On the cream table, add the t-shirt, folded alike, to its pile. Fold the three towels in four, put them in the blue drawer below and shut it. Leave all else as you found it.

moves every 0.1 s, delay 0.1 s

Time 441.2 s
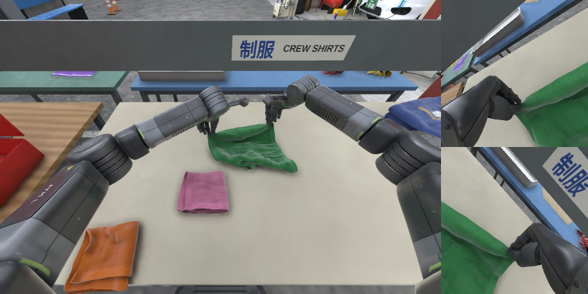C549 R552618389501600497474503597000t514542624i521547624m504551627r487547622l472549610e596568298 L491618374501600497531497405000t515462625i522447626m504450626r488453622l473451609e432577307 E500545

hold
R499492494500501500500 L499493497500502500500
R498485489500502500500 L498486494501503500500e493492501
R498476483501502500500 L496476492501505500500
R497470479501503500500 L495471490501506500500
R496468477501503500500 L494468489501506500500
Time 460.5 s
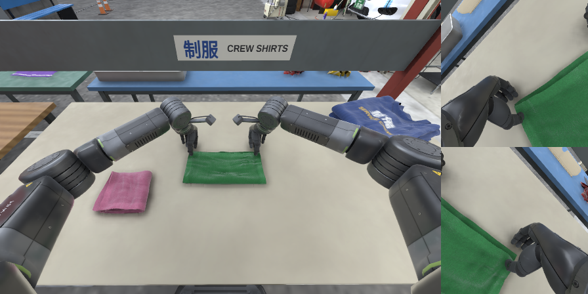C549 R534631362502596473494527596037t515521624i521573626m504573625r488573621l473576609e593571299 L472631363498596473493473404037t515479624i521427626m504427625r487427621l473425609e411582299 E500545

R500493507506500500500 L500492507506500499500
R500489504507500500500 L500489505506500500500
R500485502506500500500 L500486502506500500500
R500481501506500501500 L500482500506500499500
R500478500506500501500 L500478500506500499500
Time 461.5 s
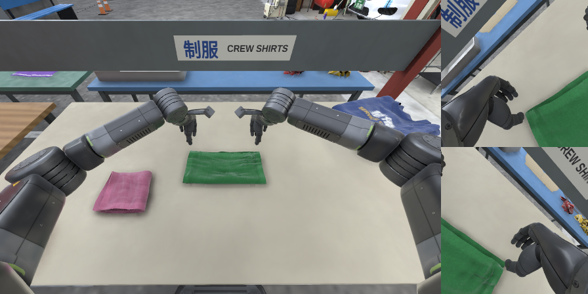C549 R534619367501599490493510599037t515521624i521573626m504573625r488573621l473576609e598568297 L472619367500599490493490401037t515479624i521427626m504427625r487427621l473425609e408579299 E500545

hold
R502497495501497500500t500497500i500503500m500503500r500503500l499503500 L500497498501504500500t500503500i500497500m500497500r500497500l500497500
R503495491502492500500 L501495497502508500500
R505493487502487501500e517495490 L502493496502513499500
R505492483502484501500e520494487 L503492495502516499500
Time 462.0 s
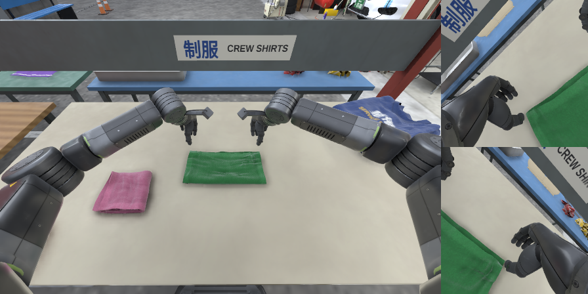C549 R535618364501600492483509598042t515518624i521576626m504576625r488576621l472578609e602567295 L472618366499600491482491402042t515482624i521424626m504424625r487424621l473422609e406578298 E500545

R506492482503482501500 L504491495503518499500
R506492482503481502500 L505492495503519498500
R506494482503482502500 L506494494503518498500
R505495482503482501500 L508495494503518499500
R504496482502482501500 L509496494503518499500
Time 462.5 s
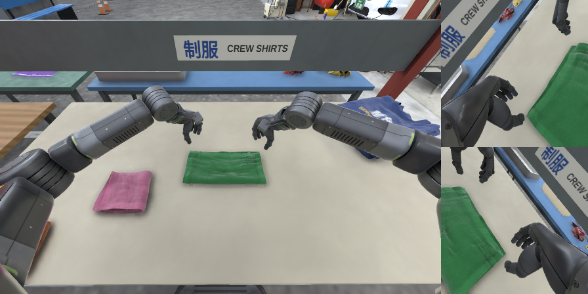C549 R538615355501600498452503588043t515518624i521576626m504576625r488576621l472578609e612565286 L475615364499600497452497413043t515482624i521424626m504424625r487424621l473422609e402578296 E500545

R503497482502481501500 L509497495503518499500e497497499
R502498482502482502500 L510498494502518499500
R502499481501482502500 L512498494501519500500
R502500481501481501500 L517500493500519500500
R502501480501481501500 L520500493499518500500
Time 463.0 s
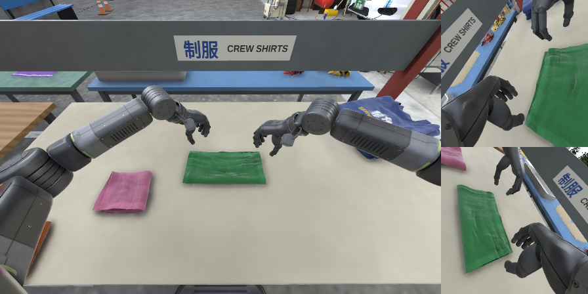C549 R539614346499600501426499567043t515518624i521576626m504576625r488576621l472578609e618565280 L481614362499600500425500433043t515482624i521424626m504424625r487424621l473422609e403577297 E500545

R502502479500482501500 L525500493499519501500
R501502479500482502500 L527500493500519501500
R501502481500481502500 L531501492500519501500
R501503483500481501500e503500496 L531502493500518501500
R501504485500481501500 L533502493500518501500
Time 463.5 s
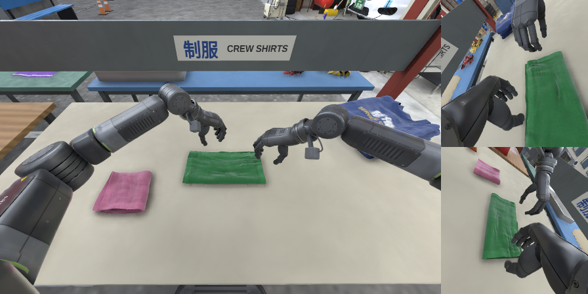C549 R540616337496600501409496542043t515518624i521576626m504576625r488576621l472578609e620566276 L494615358498600500409498459043t515482624i521424626m504424625r487424621l473422609e412577301 E500545

R500504487501482501500 L534503494500518500500
R499505490501484501500 L535503495500516500500
R498506494501486501500 L536504496500513500500
R497509495500489501500 L537508496501510501500
R494511496500491501500 L539512496502509500500e537499506
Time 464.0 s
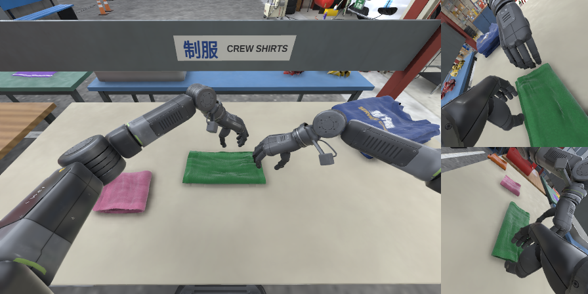C549 R539620332494600500401494513043t515518624i521576626m504576625r488576621l472578609e620569276 L514619356496600501401496487043t515482624i521424626m504424625r487424621l473422609e432578307 E500545

R491513497500492501500 L543515496502508500500
R490514497501493500500 L543516497502507500500
R491512498501494500500 L537515497501506500500e540498500
R493508498500496501500 L527510498501505499500e529494500
R496504498500498500500 L513504499e515494500
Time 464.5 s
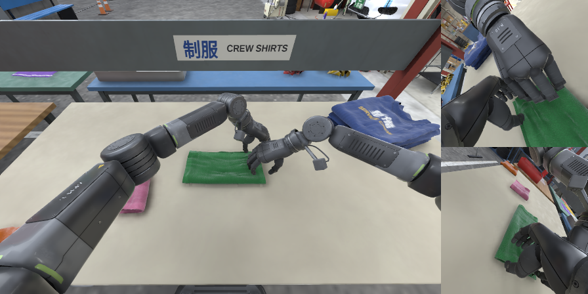C549 R535626331493600500400493501043t515518624i521576626m504576625r488576621l472578609e616573278 L534626355496600503400496500043t515482624i521424626m504424625r487424621l473422609e451576308 E500545

Le506498500
L499498499
hold
hold
R500501500 L499501499
R500504500 L499505499e502499501
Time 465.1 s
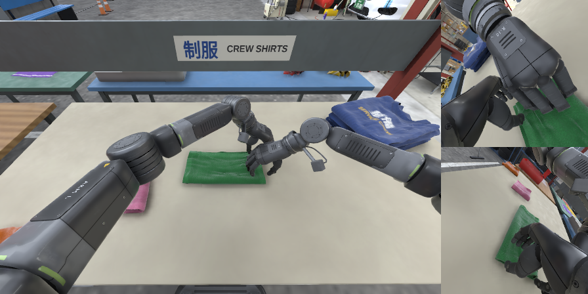C549 R535627331493600500400493501043t515518624i521576626m504576625r488576621l472578609e616573279 L536627355497600504400497500043t515482624i521424626m504424625r487424621l473422609e453576308 E500545

R499509500 L499509500e503499500
R499511500 L499511501e504500500
R500513499 L499512500e504501499
R501512499 L499512499e504502500
R500509500 L499509499e503500500
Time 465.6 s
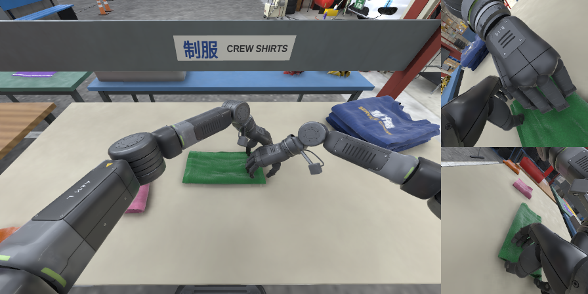C549 R536633331493600500400493501043t515518624i521576626m504576625r488576621l472578609e615576279 L536633355497600504400497500043t515482624i521424626m504424625r487424621l473422609e454576307 E500545

R499507500 L499507499e503500500
hold
hold
hold
R499502499t500503500i500497500m500498500r500498500l500496500 L497503500t500497500i500503500m500503500r500502500l500504500
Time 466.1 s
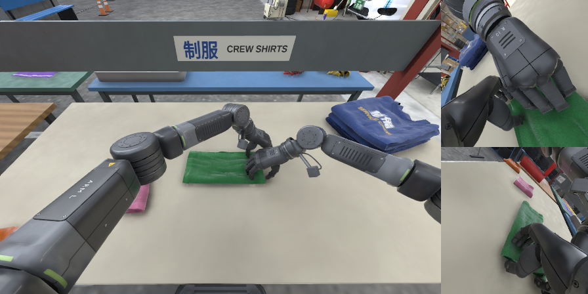C549 R536635332492600500400492501043t515518624i521575625m504575625r488576621l472578609e615576279 L536634356497600504400497500043t515482624i521424626m504424625r487424621l473422609e454576308 E500545

R497502499t500505500i500495500m500496500r500496500l500493500 L496503499500500500500t500495500i500506500m500505500r500505500l500506500
R496502499i500495500m500496500r500496500 L495503499m500505500l500506500
R496502499t500504500i500495500m500496500r500496500l500494500 L494502500t500496500i500506500m500505500r500505500l500506500
R497502499t500504500i500495500m500496501r500496500l500494500 L495502500t500496500i500506500m500505500r500505500l500505500
R497502499i500495500m500496501r500496500l500495500 L495503499t500497500i500506500m500505500r500505500l500505500
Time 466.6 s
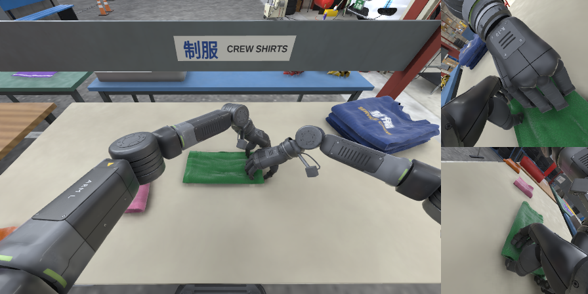C549 R534634332492600500400492501033t515523624i521570625m504570625r488571621l472570609e614577280 L534634356496600504400496500032t515477624i521431626m504430625r487430621l472430609e453576308 E500545

R497502499t500504500i500495500m500496501r500496500l500495500 L495503499t500497501i500506500m500505500r500505500l500505500
R497503499t500504500i500494500m500495500r500496500l500495500 L494503499i500507500m500505500r500505500l500504500
R497503499t500505500i500494500m500495500r500496500 L494503499t500497501i500507500m500505500r500505500l500505500
R497503499t500505500i500494500m500495500r500496500l500495500 L494503500t500496500i500507499m500505500r500505500l500504500
R497503499t500505500i500494500m500496500r500496500l500496500 L494503500t500496500i500508499m500505500r500505500l500504500
